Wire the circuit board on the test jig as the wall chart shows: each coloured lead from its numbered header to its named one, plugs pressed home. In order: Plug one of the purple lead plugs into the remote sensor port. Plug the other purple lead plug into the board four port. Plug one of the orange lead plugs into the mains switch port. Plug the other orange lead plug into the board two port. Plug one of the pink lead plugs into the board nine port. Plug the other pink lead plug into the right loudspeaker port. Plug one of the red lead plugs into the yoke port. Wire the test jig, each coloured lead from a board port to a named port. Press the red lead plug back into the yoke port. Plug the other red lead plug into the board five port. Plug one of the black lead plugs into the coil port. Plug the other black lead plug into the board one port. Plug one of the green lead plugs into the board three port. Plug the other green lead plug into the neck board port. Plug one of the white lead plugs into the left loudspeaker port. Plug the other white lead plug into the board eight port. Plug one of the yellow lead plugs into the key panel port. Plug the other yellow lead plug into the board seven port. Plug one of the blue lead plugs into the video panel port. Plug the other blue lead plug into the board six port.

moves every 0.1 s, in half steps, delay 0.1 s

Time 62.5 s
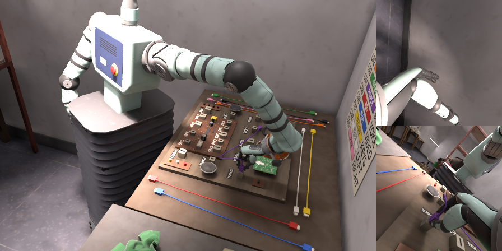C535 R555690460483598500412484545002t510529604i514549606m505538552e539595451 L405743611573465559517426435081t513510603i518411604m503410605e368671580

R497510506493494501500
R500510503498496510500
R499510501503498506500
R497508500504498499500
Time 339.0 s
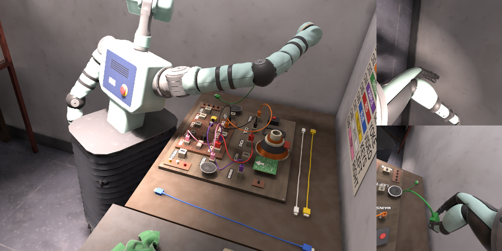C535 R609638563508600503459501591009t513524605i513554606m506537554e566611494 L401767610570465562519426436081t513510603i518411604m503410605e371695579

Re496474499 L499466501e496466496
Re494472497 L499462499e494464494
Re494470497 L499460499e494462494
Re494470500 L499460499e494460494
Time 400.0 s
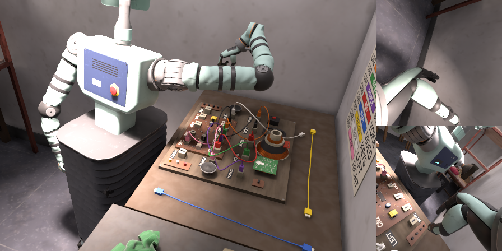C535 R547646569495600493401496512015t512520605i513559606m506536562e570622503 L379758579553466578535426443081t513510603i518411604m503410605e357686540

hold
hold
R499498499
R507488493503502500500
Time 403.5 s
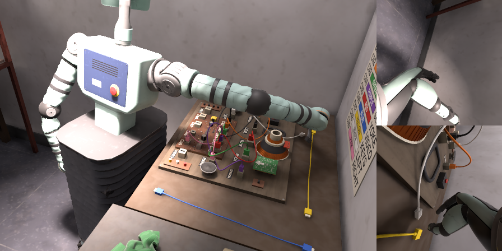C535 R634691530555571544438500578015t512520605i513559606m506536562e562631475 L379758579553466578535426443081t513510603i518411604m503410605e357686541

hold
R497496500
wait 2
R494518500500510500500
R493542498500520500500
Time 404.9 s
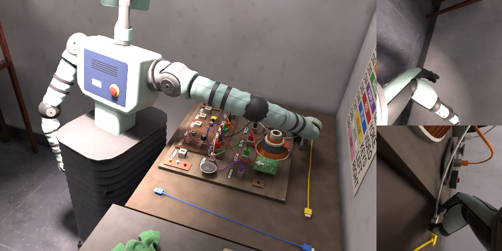C535 R634702530559571539445500584015t512520605i512558606m506536562e561637475 L379758579553466578535426443081t513510603i518411604m503410605e357686541

Rt500505500i501493500
Rt500505500i501493500
Rt500505500i501493500
Rt500505500i501493500
Rt500503500
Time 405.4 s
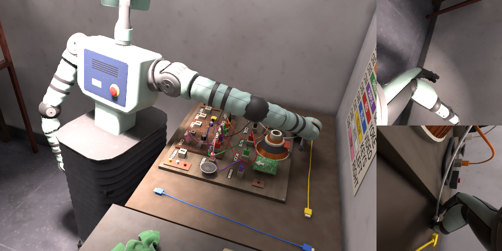C535 R634702530559571539445500583006t512525605i513551606m506536562e561637475 L379758579553466578535426443081t513510603i518411604m503410605e357686541

Rt501504499i501494498
Rt501509497i501490496m500500498
R499496501t501513496i502488495m500500497
R499488501t501511496i502491496
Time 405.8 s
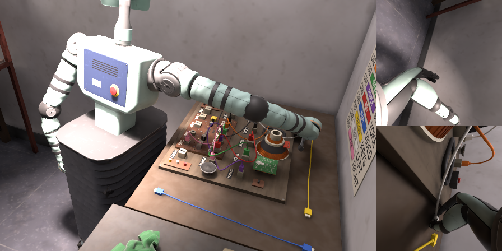C535 R634702530559571539445500583004t513525605i513548606m506536561e561637475 L379758579553466578535426443081t513510603i518411604m503410605e357686541

R497474500t501506498i501495498m500500497
R497456503i501494498
R498436507499500501500m500500497
R497416511
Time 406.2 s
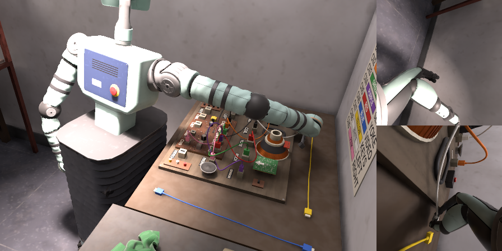C535 R634696530559571539445500584005t513526604i514549606m506537557e561630473 L379758579553466578535426443081t513510603i518411604m503410605e357686541

R493402513499496504500
R483396514496494507500i501493498m500501499
R473394515493492510500t501508498i501492497m500501498
R460396516491490514500t500510498i501490497
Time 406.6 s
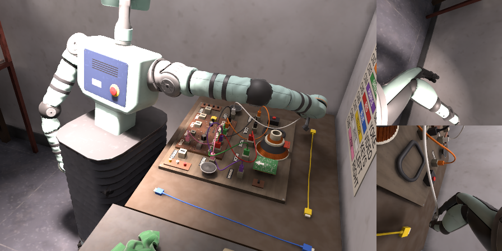C535 R632675533555574538443501582005t513526604i514549606m506537555e560614473 L379758579553466578535426443081t513510603i518411604m503410605e357686541

R453400515491488514500t501511497i502489496m500500498
R455418514491488514500t501512496i502488495
R459436512491490511500t501513496i502487495
R472460508496494507500
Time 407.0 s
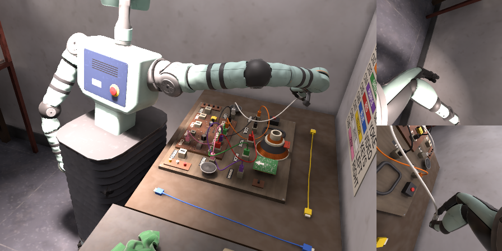C535 R622656537545582536437500577004t513526604i513548605m506537553e556601473 L379758580553466578535426443081t513510603i518411604m503410605e357686541

R484480504499496504500
R493490501t502511497i502489496
Rt501507498i501493498
Rt501506498i501495498
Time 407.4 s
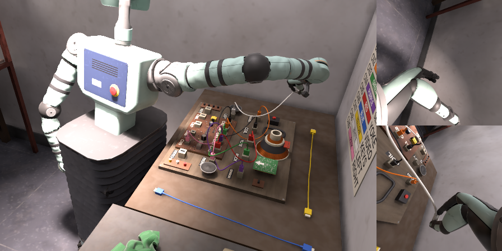C535 R619652537542583536435500576004t513526604i513548605m506537553e555600474 L379758579553466578535426443081t513510603i518411604m503410605e357686541

Ri501494498m500500501
hold
Rt501506499 L497496500
L499492501
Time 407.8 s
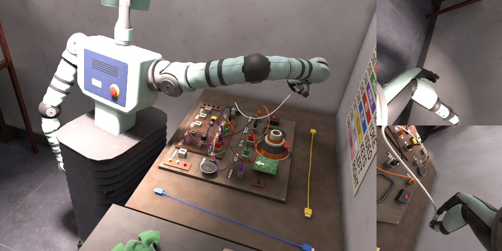C535 R619652537542583536435500576005t513526604i513549605m506537554e555600474 L379758580553466578535426443081t513510603i518411604m503410605e356686541

R497498500e504506496 L500488500e501492499
Re506506492 L500484500501500499500e504488499
R497498500e506504492 L500480500e503484497
Re506504494 L497478500e499480496
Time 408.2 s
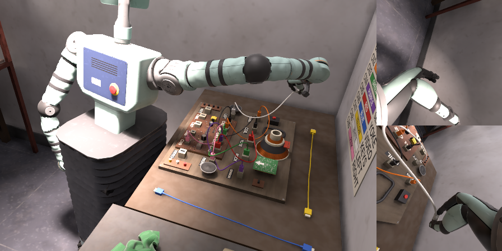C535 R619652538542583536435499576005t513526604i513549605m506537554e556600472 L379755580553465577535426443081t513510603i518411604m503410605e356683540

Re506502492 L497474500e496474496
Re506500494 L499470501e496472496
Re506498494 L500466500e497468494
Re506498494 L500464500e497466494
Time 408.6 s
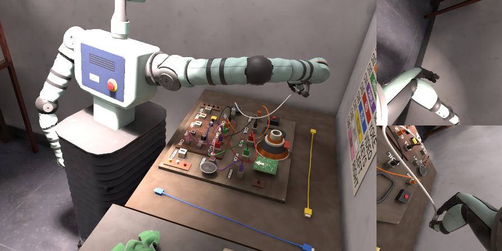C535 R619652537542583536435499576005t513526604i513549605m506537554e557600470 L379749580553465577535426443081t513510603i518411604m503410605e355676539

R499500499497500500500e506496497 L497462500e497464494
Re504494499 L497458500e496460493
Re503492500 L499458501e496458493
Re503490500 L499458501e494460494
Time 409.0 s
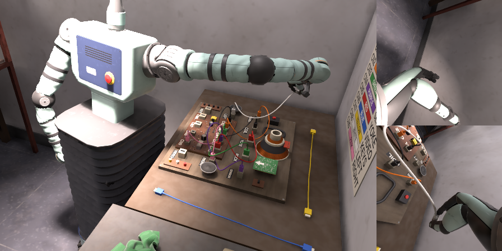C535 R619652537541584536435500576005t513526604i513549605m506537554e558598470 L379740580553465577535426443081t513510603i518411604m503410605e354668537

Re501490501 L499456499e493458493
Re501490501 L499454499e493458493
Re500490503 L499454501e494458494
R499498501e500488506 L499456501e496458496
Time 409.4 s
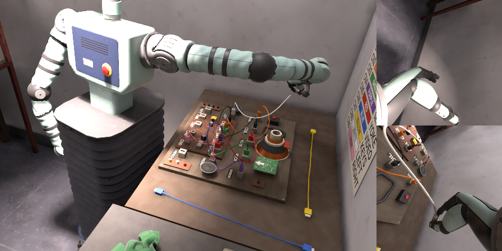C535 R619652537541584536435500576005t513526604i513549605m506537554e558596471 L379730580553465577535426443081t513510603i518411604m503410605e352658536

Re500486506 L499458501e497460494
Re500488506 L499460501e497460494
R499496501e498488507 L499462499e499462496
Re498486507 L499462499e500464497
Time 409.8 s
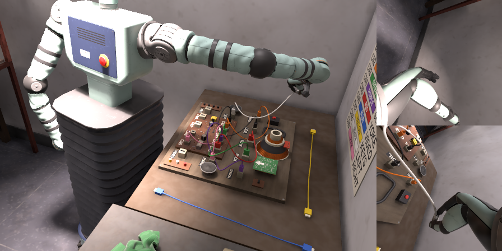C535 R619652537541584536435500576005t513526604i513549605m506537554e558593472 L379721580553465577535426443081t513510603i518411604m503410605e351649535

Re498488510 L499464501e503466500
Re498490510 L499470501e503470500
Re498490507 L499472501e501474499
R499496501e498492507 L500476503e499476499
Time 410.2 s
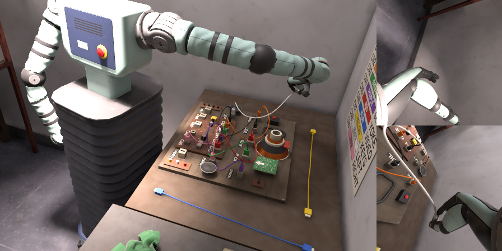C535 R619652537541584536435500576005t513526604i513549605m506537554e558591474 L379714579553465577535426443081t513510603i518411604m503410605e352642534

Re499492504 L499480501e499480499
Re499494504 L500484500e499484499
L500486500e499488499
Le499492499
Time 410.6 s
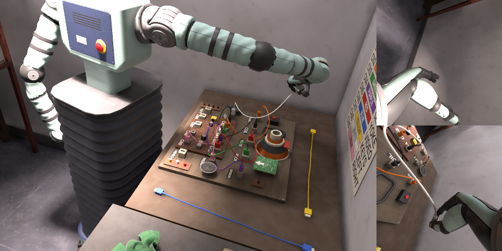C535 R619652537541584536435500576005t513526604i513549605m506537554e558590475 L379710579553465577535426443081t513510603i518411604m503410605e351639534

L499496501
hold
hold
R489482506499498501500
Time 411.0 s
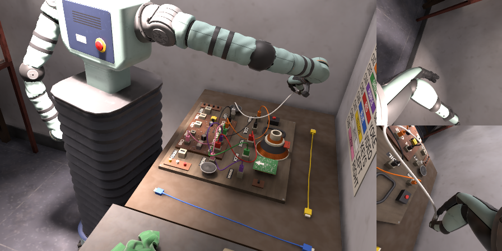C535 R619652537541584536435500576005t513526604i513549605m506537554e558590475 L379710579553465577535426443081t513510603i518411604m503410605e351638534

R477468511496496504500
R457450516493492510500
R438436519487486515500t501507498
R422432520481482518500t501509498i501492498
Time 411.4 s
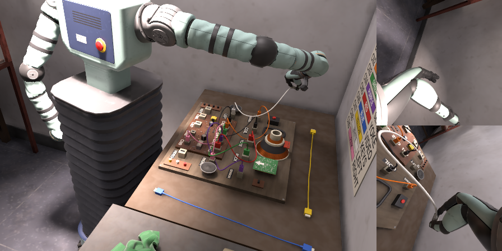C535 R612645540536587534431500573005t513526604i513549605m506537554e558581472 L379710579553465577535426443081t513510603i518411604m503410605e351638534

R415436521480482520500t501510497i501491497
R409446519478482521500t501511496i502489496m500500499
R404456516477480519500t501512496i502488495
R398468510477480519500t501513496i502487495
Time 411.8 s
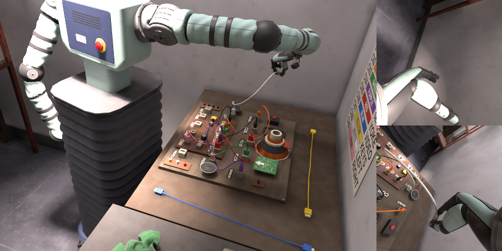C535 R593633543519595523422501563004t513526604i513549605m506537553e557570470 L379710579553465577535426443081t513510603i518411604m503410605e351638534

R397478506477482519500
R395490501476482518500
R394498497476482515500
R393508490479484512500
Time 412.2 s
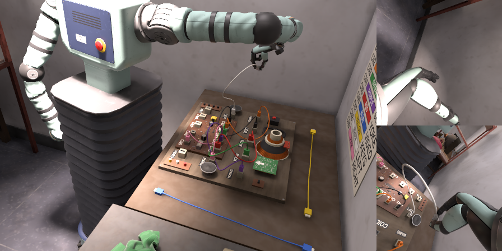C535 R570630543505600507414501552004t513526604i513549605m506537553e556567469 L379710579553465577535426443081t513510603i518411604m503410605e351638534

R394516483481486512500
R397524477483488511500
R401530470484488510500
R407538465486488508500
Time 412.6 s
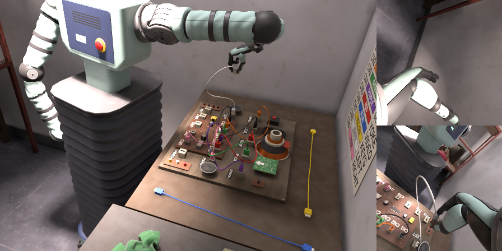C535 R547634538498600494410501543004t513526604i513549605m506537553e556567468 L379710579553465577535426443081t513510603i518411604m503410605e351638534

R411546461486490508500
R419552456489494506500
R426554452491496506500
R430560448493496504500
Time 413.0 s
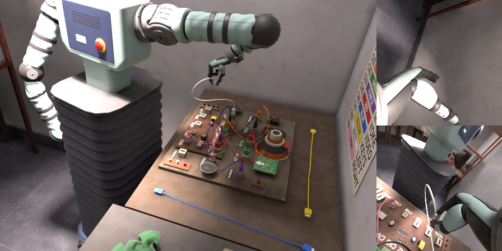C535 R528645529495599484407501537004t513527604i513548605m506537553e555570466 L379710579553465577535426443081t513510603i518411604m503410605e351638534

R437566447496496501500
R447574451496496501500
R455580460
R469588471
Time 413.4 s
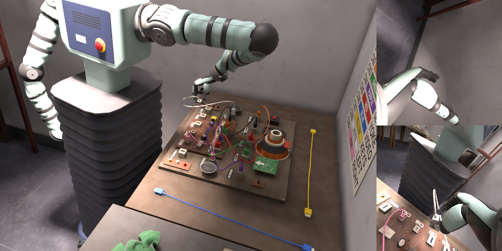C535 R515662517493598481406500534004t513526604i513549605m506537553e555578464 L379710579553465577535426443081t513510603i518411604m503410605e351638534

R480592480
R490578490
R496558499
R499534501
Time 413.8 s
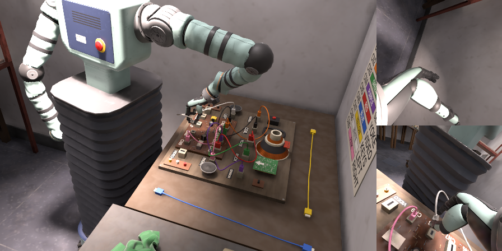C535 R511681513493598480406500534004t513526604i513549605m506537553e553592465 L379710579553465577535426443081t513510603i518411604m503410605e351638534

R500514503
R500504503t502511497i502489497
Rt501507498i501493498
Rt501505498i501494498
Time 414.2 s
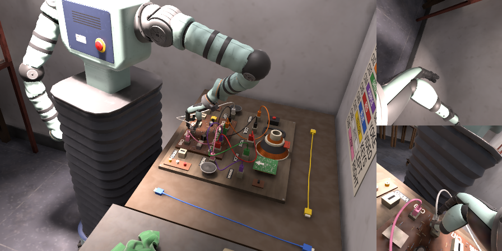C535 R511685513493598481406500534004t513527604i513549606m506537553e553594466 L379710579553465577535426443081t513510603i518411604m503410605e351638534

Rm500500501
hold
hold
R501498501
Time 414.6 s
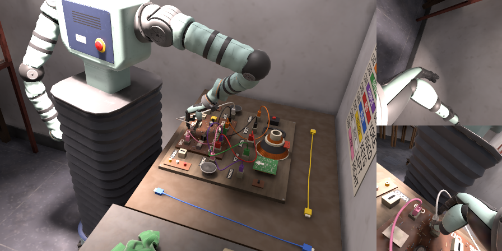C535 R511685513493598481406500534005t513526604i513549605m506537554e553594466 L379710579553465577535426443081t513510603i518411604m503410605e351638534

R503498503
hold
hold
hold
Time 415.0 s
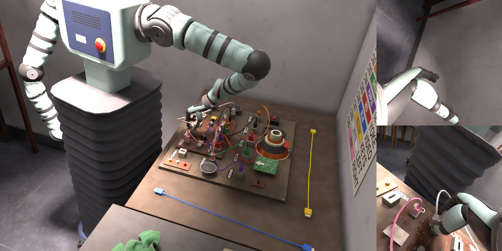C535 R511685513493598481406500534005t513526604i513549605m506537554e553594466 L379710579553465577535426443081t513510603i518411604m503410605e351638534

R497508503499502499500
R494518503497506500500
R496518501497504500500
R500514503e500510508
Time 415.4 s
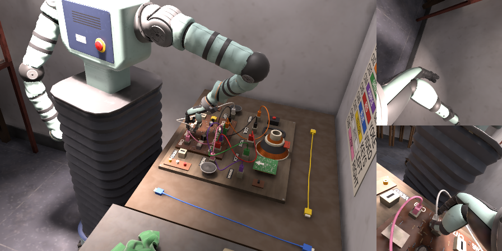C535 R511688513493598479407501537005t513526604i513549605m506537554e553597466 L379710579553465577535426443081t513510603i518411604m503410605e351638534

R503506509503500497500e503500506
R504496513507500496500
R504494513509500497500
R504494513509500497500
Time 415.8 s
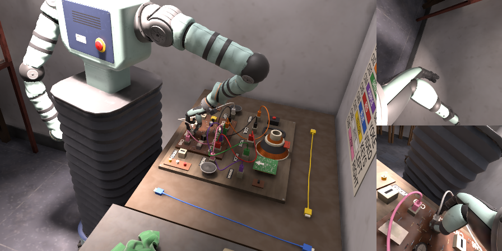C535 R512689515495598483407501537005t513526604i513549605m506537554e553596467 L379710579553465577535426443081t513510603i518411604m503410605e351638534

R503494511507500496500
R503496511507500496500
R503496509506500497500
R501496507504500499500
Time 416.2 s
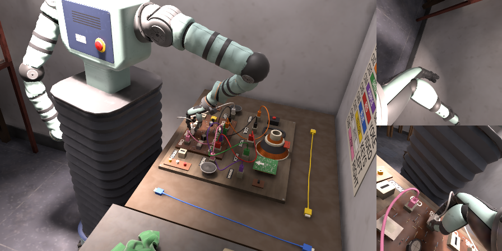C535 R512688517497599489407502537005t514526604i513549605m506537554e553596466 L379710579553465577535426443081t513510603i518411604m503410605e351638534

hold
R500494503
R500482503
R500474503
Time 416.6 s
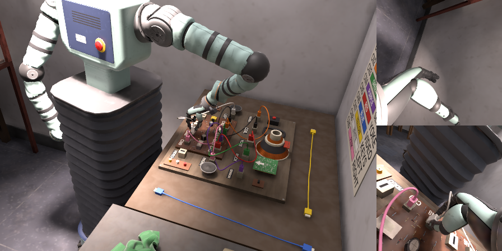C535 R512687517498599490407502537005t514526604i513549605m506537554e553594466 L379710579553465577535426443081t513510603i518411604m503410605e351638534

R501482507
R501496510
R501502510
R501504507
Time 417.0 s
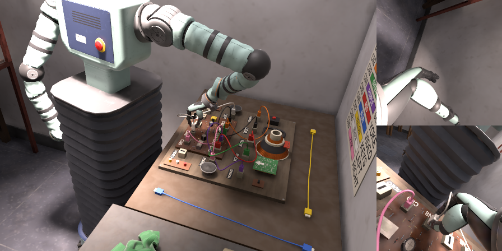C535 R513685519498599490407502537005t513526604i513549605m506537554e553594466 L379710579553465577535426443081t513510603i518411604m503410605e351638534

R501502504
hold
hold
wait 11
R499498501510500507500
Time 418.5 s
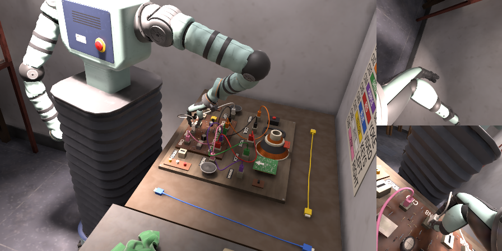C535 R513686519498599490407502537005t513526604i513549605m506537554e553594466 L379710579553465577535426443081t513510603i518411604m503410605e351638534

R500500500520502512500
R501502499515502507500
R500504500
R499504501
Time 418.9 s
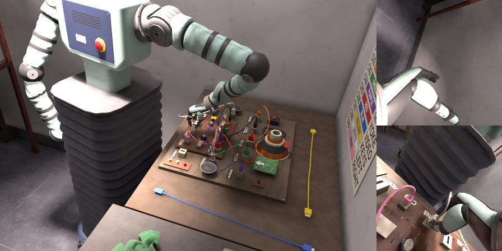C535 R513687519492600500407493537005t513526604i513549605m506537554e552595463 L379710579553465577535426443081t513510603i518411604m503410605e351638534

R500506503
Rt500506499i501493498
Rt500508498i501491497
Rt500509498i502490497
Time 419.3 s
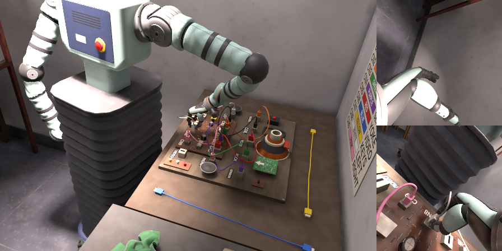C535 R513688519492600500407493537005t513526604i513549605m506537554e552595463 L379710579553465577535426443081t513510603i518411604m503410605e351638534

Rt500510497i502489496m500500499
Rt501514496i503485494
R499500501t502522492i504478489
R500500500500504500500t502525490i504475487
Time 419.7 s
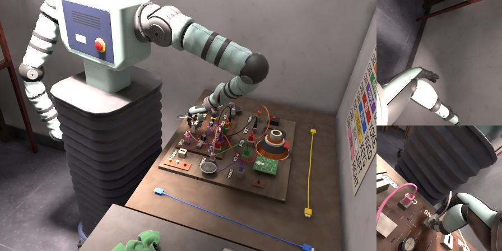C535 R513688519492600500407493537004t513526604i514548605m506537553e552595463 L379710579553465577535426443081t513510603i518411604m503410605e351638534

R499502499503504500500
R500504497504502501500
R500508500500502500500t503525489
R499510504494502497500
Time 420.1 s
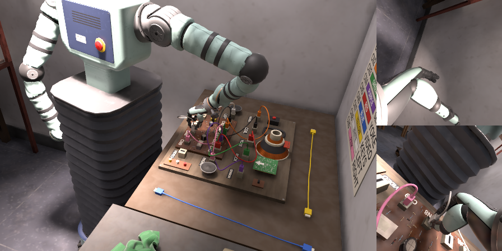C535 R513688518491600502408492539003t512527604i514548605m506537553e551595462 L379710579553465577535426443081t513510603i518411604m503410605e351638534

R501510504494502503500
R506510503497502511500
R506512500504502513500
R504512499510502510500
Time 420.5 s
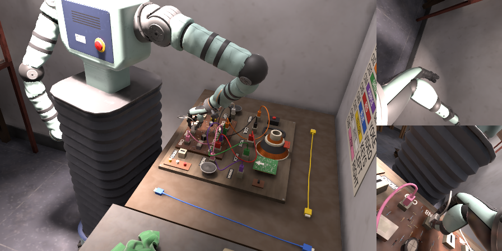C535 R513689519487599499409489541003t512528603i514548605m506537553e551597462 L379710579553465577535426443081t513510603i518411604m503410605e351638534

R500512497506502500500
R497510500502502490500
R496510504496498487500
R496510504490496490500
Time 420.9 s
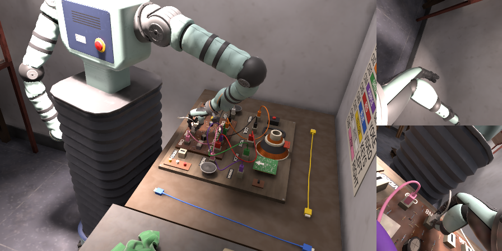C535 R513690519489599503410489541002t511528603i514548605m506537553e551597462 L379710579553465577535426443081t513510603i518411604m503410605e351638534

R500512503493496501500
R503510503497496508500
R501510501501498504500
R500510500504498499500
